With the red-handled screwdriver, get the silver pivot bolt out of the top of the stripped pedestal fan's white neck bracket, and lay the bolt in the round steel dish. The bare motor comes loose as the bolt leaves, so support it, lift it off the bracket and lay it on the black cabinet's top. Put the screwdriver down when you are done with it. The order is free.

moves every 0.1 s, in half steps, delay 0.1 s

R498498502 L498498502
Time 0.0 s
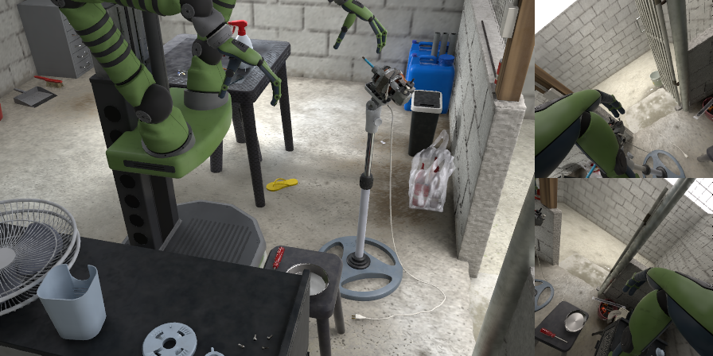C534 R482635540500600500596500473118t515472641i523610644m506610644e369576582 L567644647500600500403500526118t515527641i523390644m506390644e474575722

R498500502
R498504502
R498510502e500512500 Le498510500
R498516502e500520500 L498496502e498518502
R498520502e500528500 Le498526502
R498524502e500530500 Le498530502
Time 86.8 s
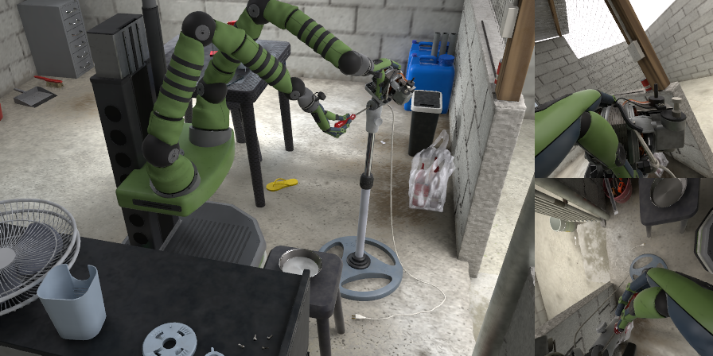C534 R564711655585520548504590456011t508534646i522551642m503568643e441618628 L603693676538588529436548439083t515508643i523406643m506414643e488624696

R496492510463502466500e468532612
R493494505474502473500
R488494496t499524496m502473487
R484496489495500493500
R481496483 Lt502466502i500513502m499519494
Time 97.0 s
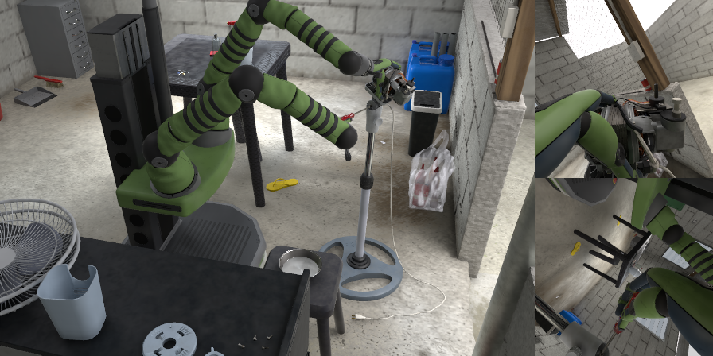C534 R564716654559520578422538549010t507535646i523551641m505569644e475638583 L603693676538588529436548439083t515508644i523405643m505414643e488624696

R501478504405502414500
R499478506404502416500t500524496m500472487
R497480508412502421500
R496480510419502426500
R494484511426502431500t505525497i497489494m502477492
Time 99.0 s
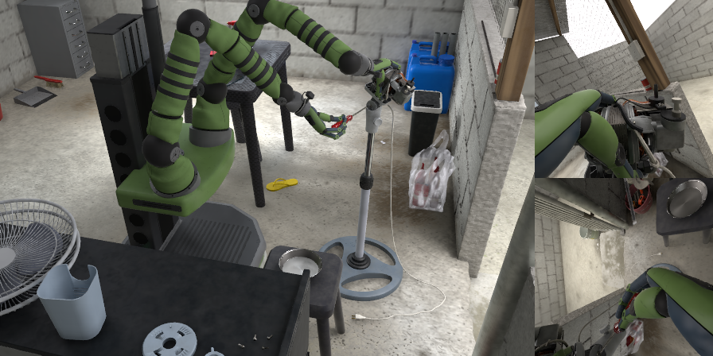C534 R560711652585517549507589456008t506535646i521546639m507569644e440616622 L603693676538588529437547439083t515508644i523405643m505414643e488625696

R504500488565500559500
R504500490569498562500e557514372
R504502490571498562500e562526391
R505504493578498569500e576540407
R505508493585498575500i500502501m499473488
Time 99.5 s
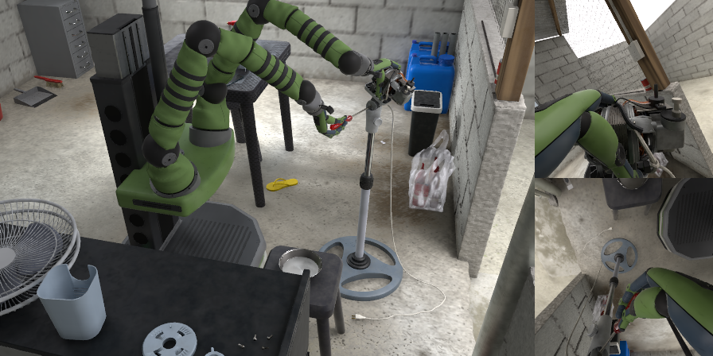C534 R561713651575527560463593505008t506535646i521546639m507569644e452619597 L603693676538588529437548439083t515508644i523405643m505414643e488624696

R503510494592498582500
R501514496596498582500
R498514500596498582500
R498514502596498582500
R495514503596498582500
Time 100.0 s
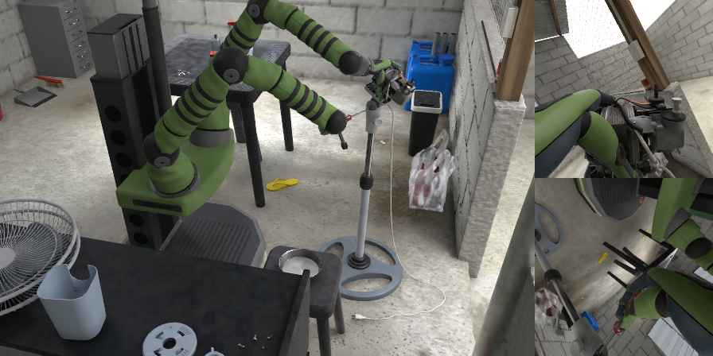C534 R561715651559521578421532552008t506535646i521546639m507569644e473636583 L603693676538588529437548439083t515508644i523405643m505414643e488624696

R493514505598498583500
R491514507598498583500
R488510510598500585500
R488508512596500584500
R486504512596500584500
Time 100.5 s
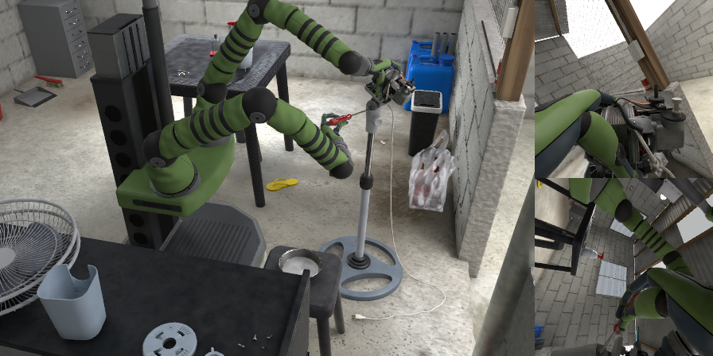C534 R559717653554497584429444543008t506535646i521546639m507569644e489662572 L603693676538588529437548439083t515508644i523405643m505414643e488624696

R486502514596500582500
R486498514596500582500t505525497
R486496514596500584500
R488494512596500584500
R488490510594502584500
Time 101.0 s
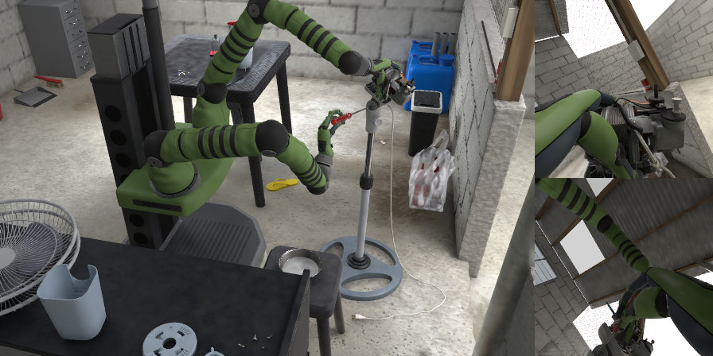C534 R557715655563476574483403483008t507535646i521546639m507569644e495684565 L603693676538588529437547439083t515508644i523405643m505414643e488624696

R491486509594502582500
R491484507594500582500
R493482505592500582500 Lt501466501
R493484503580500572500
R495486503564500557500
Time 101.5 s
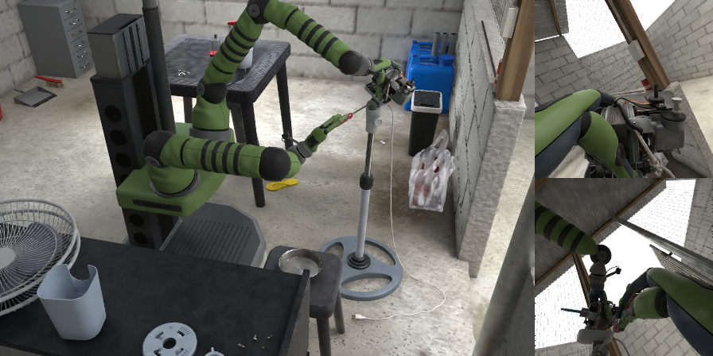C534 R557712656580476555535443425008t507535646i521546639m507569644e496702560 L603693676538588529437547439083t514508643i523405643m505414643e488624696

R497490504539500535500
R501494504
R503496505
R503498505500500500500
R501498504t503525496i501503501m498473487
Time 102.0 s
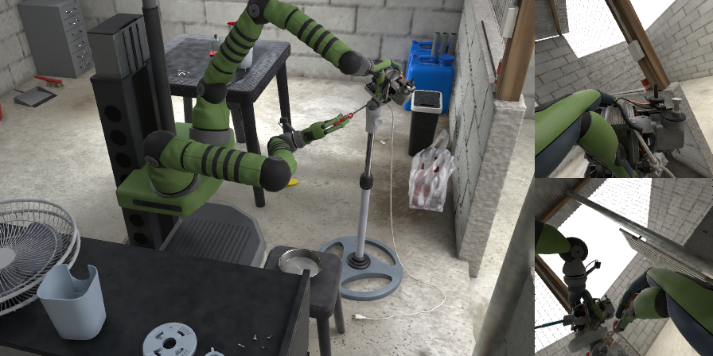C534 R558712656583479551542463417008t507535646i521546639m507569644e496707560 L603693676538588529437547439083t514508643i523405643m505414643e488624696

hold
hold
hold
R500500502496506497500i500499500m502474488
R499502506492512497500
